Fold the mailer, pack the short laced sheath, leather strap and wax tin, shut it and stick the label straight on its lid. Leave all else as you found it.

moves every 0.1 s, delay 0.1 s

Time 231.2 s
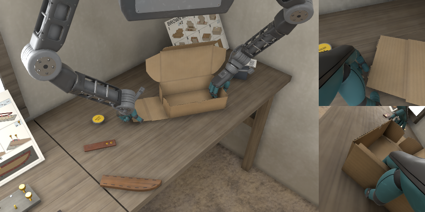C541 R577737544500600500409500458004t517540622i520559624m504558624r488556620e630614521 L479736502548587514570471435031t516484607i515420610m506456574r490460566e415627450

L508488501501501494500i501508498
L508488501501501496500i501507498
L507488501
L507489500500501500500
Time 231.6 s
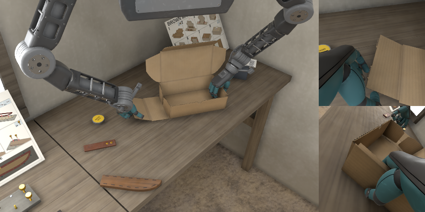C541 R578737545500600500409500458004t517540622i520559624m504558624r488556620e630614521 L481731503553583515569468435029t516484607i516424607m506456574r490460566e412625448

L506493500
hold
hold
Li500502501
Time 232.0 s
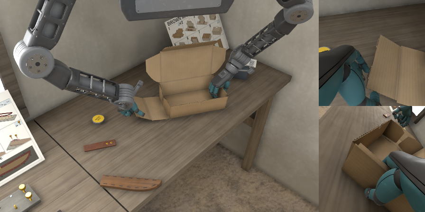C541 R578737545500600500409500458004t517540622i520559624m504558624r488556620e630614521 L481729503553584515569469434028t516484607i516425607m506456574r490460566e411624448

L504498500500501500500
L507491501498501506500i500501501
L512484503496501512500
L516482504496501515500
L517483504496501515500i500501500
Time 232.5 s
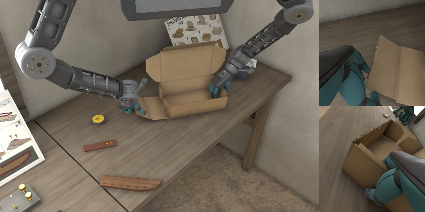C541 R578737545500600500409500458004t517540622i520559624m504558624r488556620e630614521 L483726503545588513571473435029t516484607i516424607m506456574r490460566e413625448

L519485504496500514500
L519489504496500512500
L515498503i500501500
L509508502500502498500i500501500
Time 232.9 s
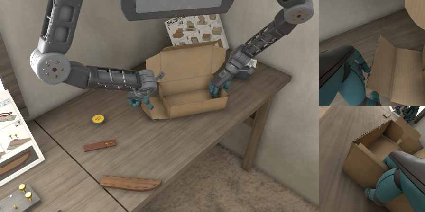C541 R578737545500600500409500458004t517540622i520560624m504558624r488556620e630614521 L489720505526596508576485436029t516484607i516424607m506456574r490460566e423630447

L503514500503507492500i500500501
L498516498506512490500i500500501
L495515497507517489500
L496514497508520488500i500500499
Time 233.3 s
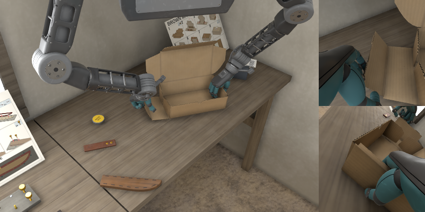C541 R578737545500600500409500458004t517540622i520560624m504558624r488556620e630614521 L492724505534594509568482429029t516484607i516423608m506456574r490460566e421630449

L497516498508521488500e477494515
L498518498508520487500e484497516
L498519499508519487500e491500514
L501519498508517489500e498504514
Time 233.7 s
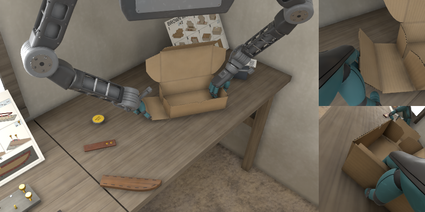C541 R578737545500600500409500458004t517540622i520560624m504558624r488556620e630614521 L491731505553585507540483410029t516484607i516423607m506456574r490460566e412627455

L504519500507513492500
L507518501505509494500
L511511503503504497500
L514503504
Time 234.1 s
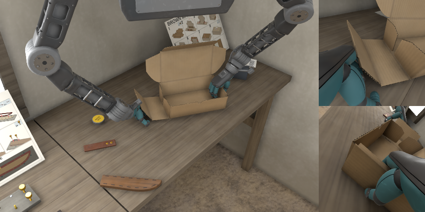C541 R578737545500600500409500458004t517540622i520560624m504558624r488556620e630614521 L494739504565576503519488402029t516484607i516423607m506456574r490460566e413631462

L516501504
L516499504500500501500
L516489504500499506500e507501490
L516478504500498512500t499503502i499497503e505497483
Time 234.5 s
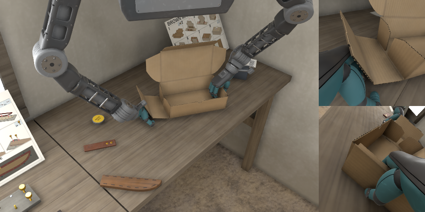C541 R578737545500600500409500458004t517540622i520559624m504558624r488556620e630614521 L499740506564577504518490402029t516484607i516423607m506456574r490460566e418633462

L514476502500498517500i499496504
L514479502501500520500t499504505i499493509
L513480503503505522500t500506511i500489516
L511481507505510521500t500506510i501493511
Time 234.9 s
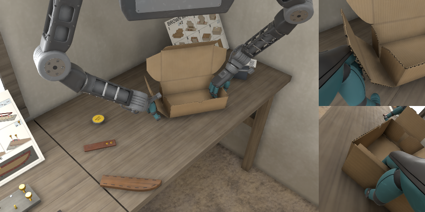C541 R578737545500600500409500458004t517540622i520560624m504558624r488556620e630614521 L505731508545589506522496403035t515487610i515417613m506456574r490460566e421632456

L505485518503509516500t500511510i503493507
L499490529501505510500t500507506i503500503
L494493535500501505500t501512504i503493501
L494496531499497503500i502495499
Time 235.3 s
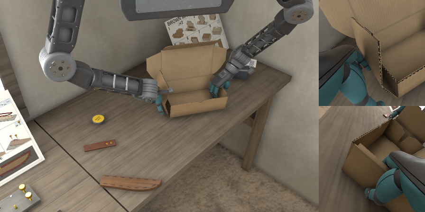C541 R578737545500600500409500458004t517540622i520560624m504558624r488556620e629614521 L507726515524597507512504401052t515498623i516407627m506456574r490460566e424634458

L497496521500493502500t500507500i501495499
L501497510501491502500t499507498i500493498
L502497504502491502500i500493498
L502497503503492502500
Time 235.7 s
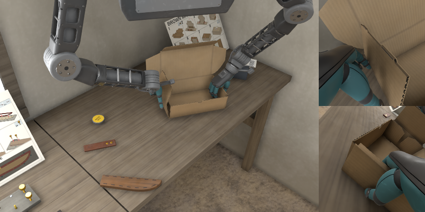C541 R578737545500600500409500458004t517540622i520560624m504558624r488556620e630614521 L505724525520598509520505402065t515508624i517402626m506456574r490460566e427636461

L501496502505495502500
L500495501508499502500i500499500
L500495500510502502500i500501500
L500496500509502502500i500502500
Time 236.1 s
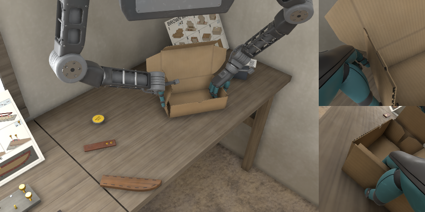C541 R578737545500600500409500458004t517540622i520560624m504558624r488556620e629614521 L506722527517597518527513405071t515512623i516397624m506456574r490460566e431636459

L499498500505501502500i500502500
Li500502501
L499500499i500503501
Li501504501
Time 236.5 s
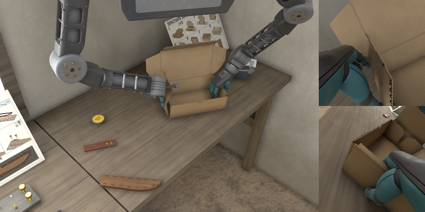C541 R578737545500600500409500458004t517540622i520559624m504558624r488556620e629614521 L506721527515596526525521406069t515512623i515400625m506456574r490460566e432636459

hold
Li501503501
Li501503501
Li501504501
hold
hold
hold
hold
Li501503501
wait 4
Li501501500
hold
hold
Li501500500
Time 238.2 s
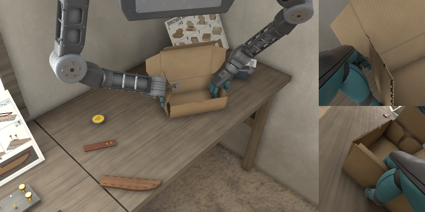C541 R578737545500600500409500458004t517540622i520560624m504558624r488556620e630614521 L506721527515596526525521406067t515512623i515404626m506456574r490460566e432636459

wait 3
Li501501501
hold
Li500491498
Lm500500502
Li502492498m499498517r500502509
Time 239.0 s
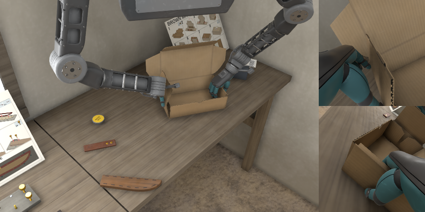C541 R578737545500600500409500458004t517540622i520560624m504558624r488556620e629614521 L506721527515595526525521406070t515512623i515399625m506456574r490460566e432636459

Li503497499m498479539r499493535
Li505499500m498456544r497467552
Lm499447531r498440542
Lm500464512r499447519
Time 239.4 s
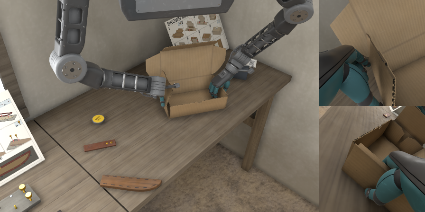C541 R578737545500600500409500458004t517540622i520560624m504558624r488556620e629614521 L506721527515596526525521406086t515512623i518396625m504426621r489442614e432636459

Li503498499m500478501r500470502
Li503497499r500485498
L500500499501500500500t500494501i502502500m500501499r500499498
L501498498507503502500t500492502m500502500
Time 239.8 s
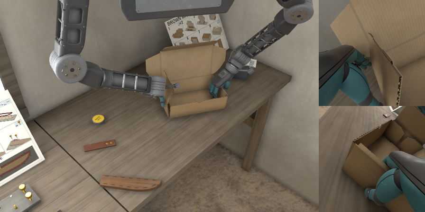C541 R578737545500600500409500458004t517540622i520560624m504558624r488556620e630614521 L506721527515595526526522406096t515512623i521397625m504395625r488396622e432636459

L503495496514507504500t500486503i500505501m500504500
L504493495518509506500t501479503i500508502m500505501e499502507
L505493496519509506500t501480502i500507502m500506501r500503500
L505495498517513504500t500488500m500504500
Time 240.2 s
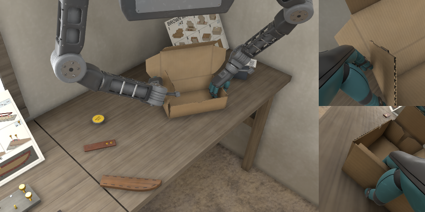C541 R578737545500600500409500458004t517540622i520560624m504558624r488556620e630614521 L508718526512589544514543411073t515493627i520407628m504402626r488400621e431637460

L505497498513518503500t500492499i500504500m500503499r500503500
L503498500511522504500t500494499i500504500m500504500r500503500
L504498501509524504500t500496499i501504499m500504500r500504500
L503500502506525504500t500497499i501504499m500505500r500506500
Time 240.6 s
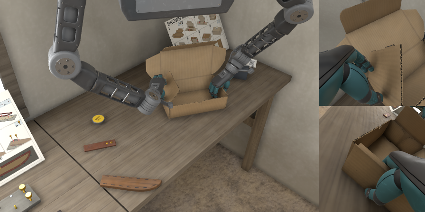C541 R578737545500600500409500458004t517540622i520560624m504558624r488556620e630614521 L510716527522579557488560421056t516481626i520413628m504407626r488405621e427637465

L504501502503525504500t499513498i501497497m500506499r499508500e476494527
L504501503500525505500i501496498
L503501504498526506500t500506499i501495498m500503500
L502502503496526507500i501504500m500505500r500505500
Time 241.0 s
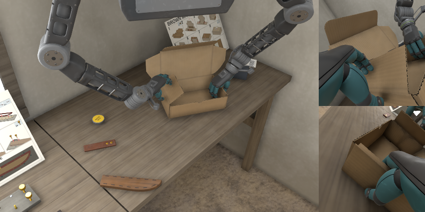C541 R578737545500600500409500458004t517540622i520559624m504558624r488556620e630614521 L513716527537579548456561434064t515491624i520411625m504413625r487413621e417634476

L503502503495525508500i501506500
L504502500495524508500i500507500
L504503498495524509500t500499500i500501500m500500501e490490533
L504503497495524509500t500492500i500504501m500502500
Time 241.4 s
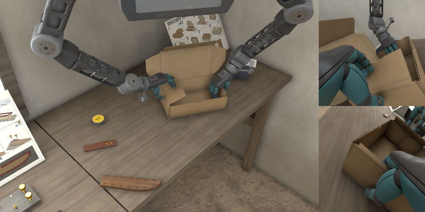C541 R578737545500600500409500458004t517540622i520559624m504558624r488556620e630614521 L515717527541587528428550453057t515488624i520415625m504417625r487417621e410630488

L504502498495523509500t501485498i500508500m500504499
L502502498496516506500t500502500i500503500m500501500
hold
L500501499499501501500t500508501i501499500m500498501
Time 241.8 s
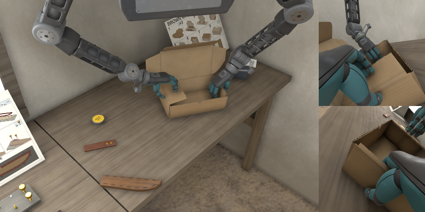C541 R578737545500600500409500458004t517540622i520560624m504558624r488556620e630614521 L516718526538592513412540473049t515484624i520419625m504420625r487417621e408626503

Lt500503500
hold
L500501500t500499500r500501500
L506501500499500502500
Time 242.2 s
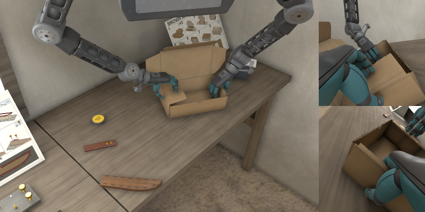C541 R578737545500600500409500458004t517540622i520560624m504558624r488556620e630614521 L516718526537592512412539473055t515489624i521418625m504419625r487417621e408626503

L507503500498500505500
L508503499498501507500e517522438
L502505500498500508500m501498501e525520435
L499507500497499509500e527514449
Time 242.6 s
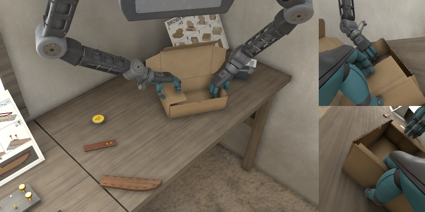C541 R578737545500600500409500458004t517540622i520559624m504558624r488556620e630614521 L519719526530595509409532473058t514491624i521418625m504419625r487418621e412631488

L499508500497499510500t501496500
L500508501497500511500
L501507501497500511500
L500505501498499508500
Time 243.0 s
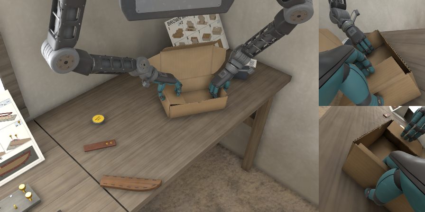C541 R578737545500600500409500458004t517540622i520559624m504558624r488556620e629614521 L518722526516599505406517471056t515488624i521418625m505417626r487418621e422636473

Lm499501500
L499501500
hold
Li500501500m499503500r500501500
L498503500499500503500t500491499i499505500m500503499r500505500
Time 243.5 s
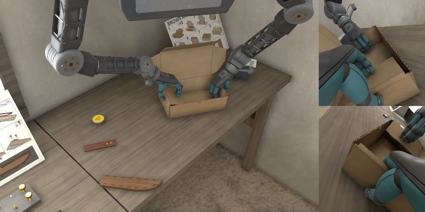C541 R578737545500600500409500458004t517540622i520559624m504558624r488556620e629614521 L519723526512599504405512470056t515488624i521418625m504417626r487418621e426637471

L497506499498500506500t501481498i499510499m500506499
L497508499497500507500t502475495i499513498m500508498
L498509499497500508500t501482497i500509499m500505499
L500509500498500507500t501481496i500511498m500507499r500505500
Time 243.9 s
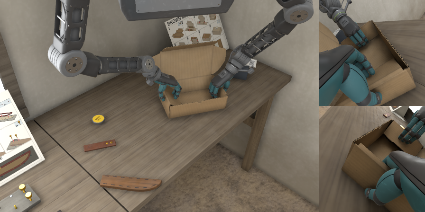C541 R577737545500600500409500458004t517540622i520559624m504558624r488556620e630614521 L517725526503600501405503470039t515479623i520426625m504423624r487423621e429638470

L501509500499500505500t501482497i500511499m500506500r500506500
L501508500499500504500m500505500r500506500
L501508500499500504500t501486497i500505499
L502508500499500504500t502480494i500506498m500503499
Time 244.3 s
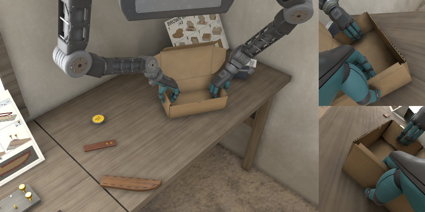C541 R577737545500600500409500458004t517540622i520559624m504558624r488556620e630614521 L516728526495600498405495470027t515474623i520434624m504429624r487429621e432639470

L502509500498500505500t502479494
L502509500498500505500t502477493i500507499m500505499r500504500
L503508500499500505500i500507499m500505499
L503506500499500503500t503477492i500507499m500505500
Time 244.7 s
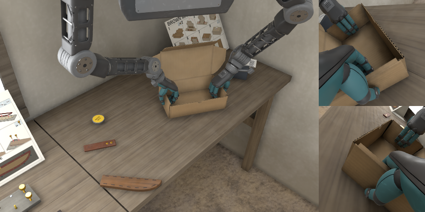C541 R577737545500600500409500458004t517540623i520559624m504558624r488556620e630614521 L515732526487599496405486471018t515469622i521439623m504434623r487432621e436640471

L503504500t503475491i500508498m500505500r500504500
L502504500500500501500t503473490i500508498m500504500
L502505500t503471488i500509497m500504499r500504500
L502505500t503471488i499510498
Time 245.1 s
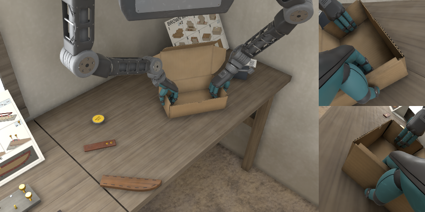C541 R577737545500600500409500458004t517540622i520559624m504558624r488556620e630614521 L515732526484599495406483471014t515468623i521441623m504439623r487436621e438640472

L501506500500500500500t504470488i499511497m500503499
Lt504470487i499511496m500503499
L501505500t504468486i500511496
Lt504468485i500511496
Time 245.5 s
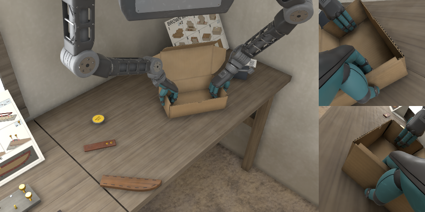C541 R577737545500600500409500458004t517540623i520559624m504558624r488556620e630614521 L514733525483598495406482470009t515467623i520444622m504441622r487438621e438640472

Lt504469485i500510496m500502499
Lt504467484i499513495m500505499r500503500
Lt505466483
L503502501
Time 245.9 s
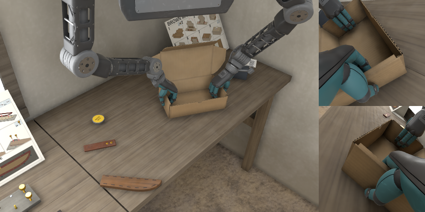C541 R577737545500600500409500458004t517540623i520559624m504558624r488556620e630614521 L514733525483598494406482470004t515464622i520446622m504444622r487440621e438640472

L502501501t505466483
L501501500i501514494
L500501500m501504498
hold
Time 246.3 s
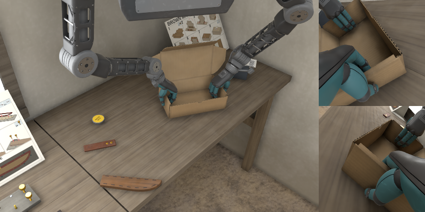C541 R577737545500600500409500458004t517540623i520559624m504558624r488556620e630614521 L513733525483598495406482470004t515463622i520445623m504443623r487441621e437640472

L501501500
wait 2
R498503498t500510497i500495499m500498500 L501504499501500497500t504471486i499514494
R498499498t500502500i500499500m500499500 L500506499502500495500t503476490i499511496m500503499
R498497499t500498500i500502500m500502500r500502500 L500509499502501494500t502480492i499508497m500502500
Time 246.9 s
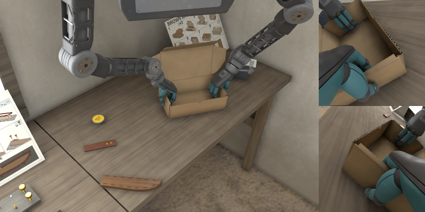C541 R578737545500600500409500458004t517540623i520560624m504558624r488556620e630614521 L513733525485599495406484470004t516463622i522445623m505443622r487441621e436640471

R499495499t500497500i500504500m500504500r500504500 L500511499502501494500t502483494i499507498m500501500
R500494500t500491499i500509500m500509500r500511500 L500511499502500494500t502484494i499506497m499500500
R501495500t498480500i500520501m500515500r500513501 L500511499501500495500t502486495i499506498
R501496500t498481500i500521500m500518500r500516501 L500510499501500495500t502487496i499506498
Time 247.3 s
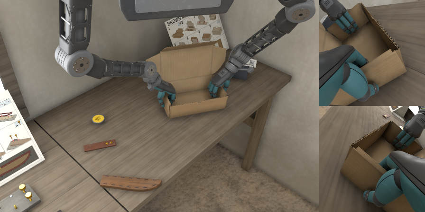C541 R577735544500600500409500458016t517534623i521565624m504563624r488561620e631613521 L513735525494600498405494470005t516463622i521444623m504442623r487441621e434639472

R501494500500501500500t498488501m500517500r500511501 L498509499502500496500t502490496m501502499r501503499
R500480498500505500500t499497501i501500500m500512500r500507500 L498506499501500497500t502488497i500509497m501504499
R501464497500510500500i500493501m500505501 Lt501489497
R501457497500512500500i500493501m500496501 Lr500502499
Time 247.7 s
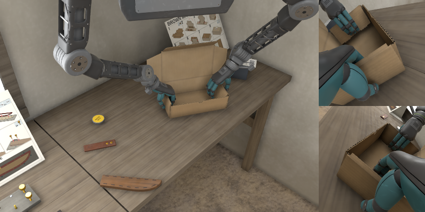C541 R577730544500600500408500461054t515516624i521584625m504584624r488578622e634609521 L514737525500600500405500470005t516462622i521443624m504441623r488441621e432639474

R502457496499513500500t500501500i500500501m500496501r500499500
R512458495495516502500t500501500i500503500m500495500
R524459495492521504500m500495500
R531460500490523506500i500499500m500499500
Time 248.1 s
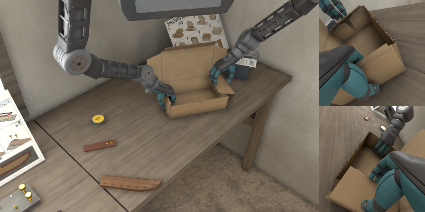C541 R579711542499600498402499481050t515517625i521581626m504581625r488577621e645591520 L514737526500600500405500470005t516463623i521444624m504442623r488441621e432639474

R533461508488524506500t500505500i500495500m500500499 Lr500501500
R531462518488525506500t500501500m500498500
R529465524489525506500t500503499i500499499m500498500
R526469530489525507500t500498500i500498500m500498501
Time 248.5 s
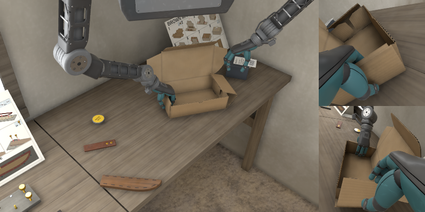C541 R593694544488598483402491517044t515519625i521578626m504579625r488577621e651570521 L514737526500600500405500470005t516463623i521444624m504442623r488441621e432639474

R522474534489525507500i500499500m500499500
R515480535488525506500
R510487536488525506500
R503496535489525506500
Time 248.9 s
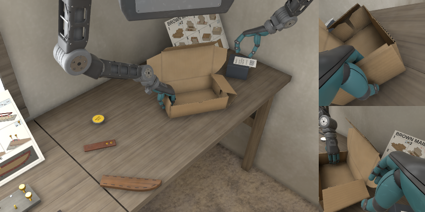C541 R601682558471592474416489554044t515518624i521576625m504577625r488577621e651561524 L514737526500600500405500470005t516463623i521444624m504442623r488441621e432639474

R495504533489525506500
R486516529489524506500
R481523525490522505500
R486517514493514503500
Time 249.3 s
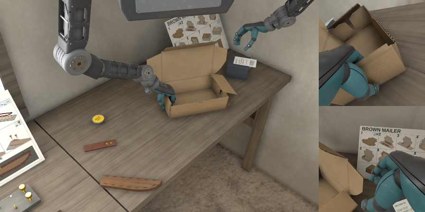C541 R599683572453584473443494582044t515518625i521576625m504576625r488577621e650569522 L514737526500600500405500470005t516463623i521444624m504442623r488441621e432639474

R495506505
R500501501500501499500 Li499509497
Lt502488496r500500501
R500500499
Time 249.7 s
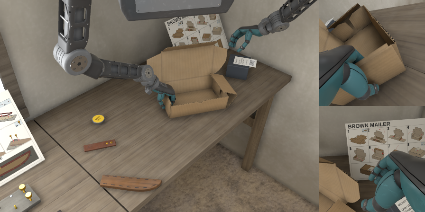C541 R595687576448581474453499588044t515518625i521576625m504576625r488577621e650576521 L514737526500600500405500470005t516463623i521444624m504442623r488441621e432639474

hold
Lr500503499
R500496500e500496500 L498501499e502497498
R500489500e500488500 L498494499e502489498
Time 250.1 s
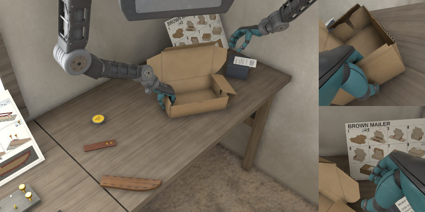C541 R595687576448581474454499589044t515518625i521576625m504576625r488577621e650576521 L514737526500600500405500470005t516463623i521444624m504442623r488441622e432639474

R500481500e500481500 L499484499e501482499
R500475500e501475501 L501475501e499478498
R500475500e501474501 L501474501e498478498
R500478500e500478500 L500478500e499479499
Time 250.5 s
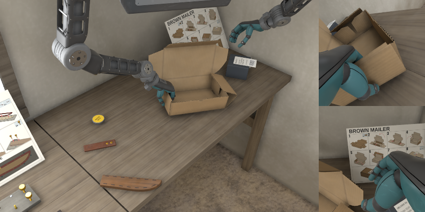C541 R595679576448581474453499589044t515518625i521576625m504576625r488577621e650568521 L513730525500600500405500470005t516463623i521444624m504442624r487442622e432632473

R499480500e500480500 L499479500e500479500
R500480500e500480500 L500479500t501487496i499510496m500504498r500501500e500479500
R500480500e500481500 L500480500e500479500
R500480499e500480500 L501479500e500479500
